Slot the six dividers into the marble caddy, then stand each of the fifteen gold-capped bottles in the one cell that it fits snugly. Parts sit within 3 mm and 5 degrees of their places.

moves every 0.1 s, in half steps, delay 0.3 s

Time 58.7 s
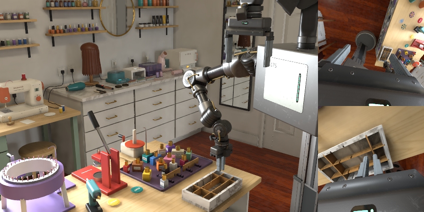C517 R570695636500600500582500557013e543593687 L561540496501600500426500568110e622472469

R393502537501564498500
R390506538500562500500
R392508539500562500500
R395508538502564501500
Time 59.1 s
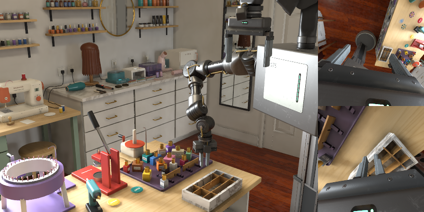C517 R550693644500600500599500514018e544583692 L560540496500600500426500568110e622472469

R396508537502566501500e480496484
R403506535500568500500
R419504527500562500500
R449502515502548501500
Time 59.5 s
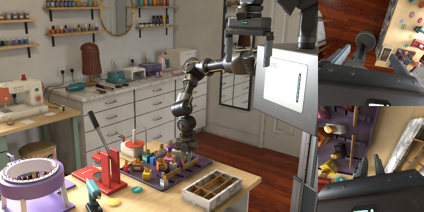C517 R528695652500600500595500469018e543580692 L560540496500600500426500568110e622472469

R475500508502530501500
hold
R499500502500504500500
hold
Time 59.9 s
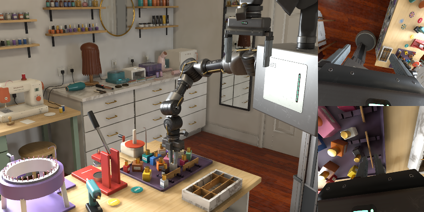C517 R514696657500600500576500435018e540580689 L560540496501600500426500568110e622472469

hold
R500522500
R500548500
R500566500
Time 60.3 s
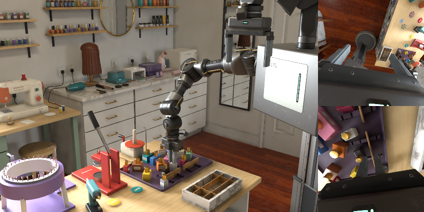C517 R513696657500600500574500432018e539580689 L561540496500600500426500568110e622472469

R500566500
R500554500
R500538500
R500522500e494512488
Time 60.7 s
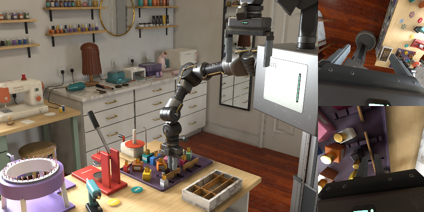C517 R513706657501600500574499432018e538585685 L560540496500600500426500568110e622472469

R502510501500500503482e495504493
R500504500
R501502498500500500500
hold
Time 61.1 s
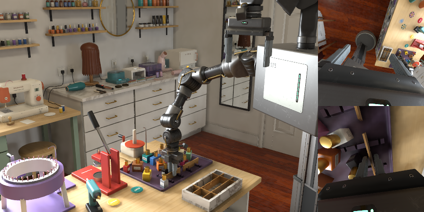C517 R513713657500600500574500432018e537591681 L560540496501600500426500568110e622472469

hold
hold
R500496500
R500476500
R500452500500498500500
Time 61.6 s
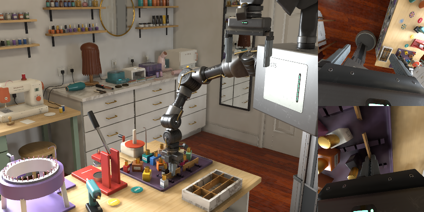C517 R513713657500600500574500432003e536591681 L560540496501600500426500568110e622472469

R507426495500486500500
R517412488500472500500
R536416475500456500500
R554428461501444498500
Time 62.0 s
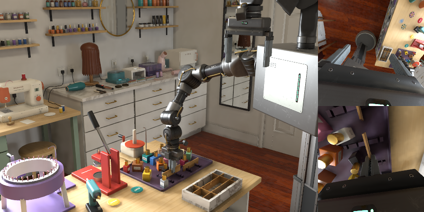C517 R513707657500600500575500434003e537588683 L560540496501600500426501568110e622472469

R571446447501434498500
R584458437500430500500
R592472430498428499500e486500486
R595480430500428497500
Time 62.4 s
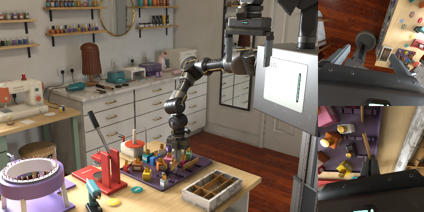C517 R521691651499600500592501461003e541578690 L561540496501600500426501568110e622472469

R596488428501428498500
R595496430500428500500
R589510433500428500500
R583524438500428500500
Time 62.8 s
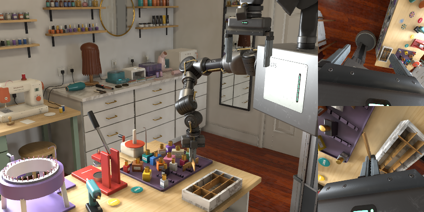C517 R540685637500600500599500511003e538578688 L561540496501600500426501568110e622472469

R566540453501436498500
R543550468500450497500
R524554483498468499500e508542478
R509546495499484502500e511528493
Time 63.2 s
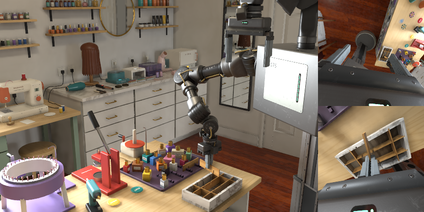C517 R558688624500600500581500558003e531589676 L560540496501600500426500568110e622472469

R502528501
R500510500
hold
hold
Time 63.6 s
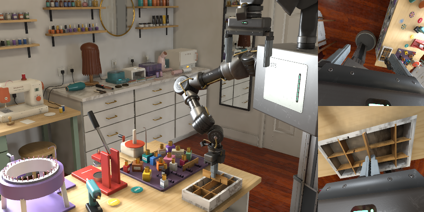C517 R562698621500600500568500574003e531598670 L560540496501600500426500568110e622472469

hold
R500500500
R500504500502500501500
R499508502505500504500
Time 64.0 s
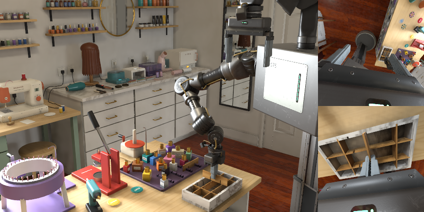C517 R562699621500600500568500574003e532599670 L560540496501600500426500568110e622472469

R499508502506502505500
R499506502505504504500
R500506500502502501500
R502506501500494500500
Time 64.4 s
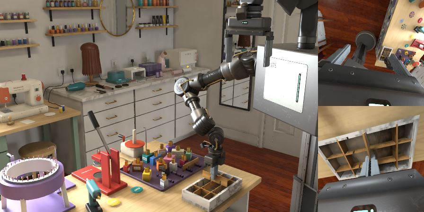C517 R562700621498600502568500574003e531600669 L560540496501600500426500568110e622472469

R503506500
R503504497
R503504497500500500500
R500504497498498499500
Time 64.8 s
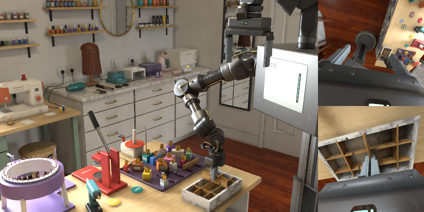C517 R562701621497600503567500574003e531601667 L560540496501600500426500568110e622472469

R500504500497500497500
R503502503497506497500
R503504503497506497500
R500506503497502495500
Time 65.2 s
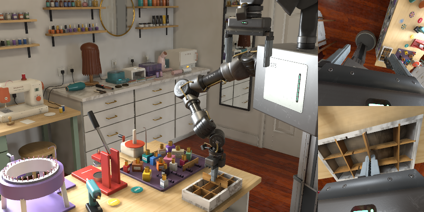C517 R562702621498600502566500575003e531602667 L560540496501600500426500568110e622472469

hold
hold
R498500499
hold
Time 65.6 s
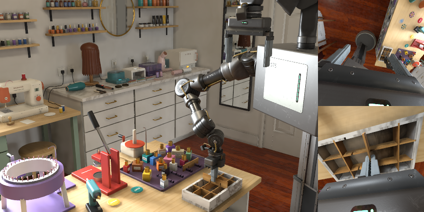C517 R562703621500600500568500573003e533601669 L560540496501600500426500568110e622472469

hold
R500500500
R500504500
R499510502500498500500
R499512502
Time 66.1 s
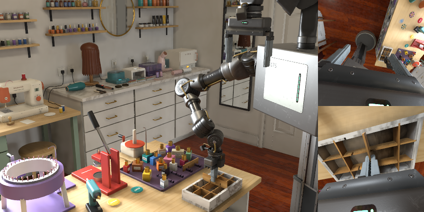C517 R562703621500600500568500573003e533601670 L560540496501600500426500568110e622472469

R499512502
R499512502
R499514502
R499514502
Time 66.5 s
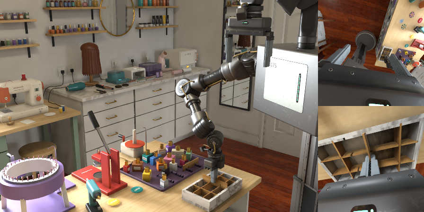C517 R562704621500600500567500574003e533602670 L561540496500600500426500568110e622472469

R499512502
R499512502
R499514502
R499514502
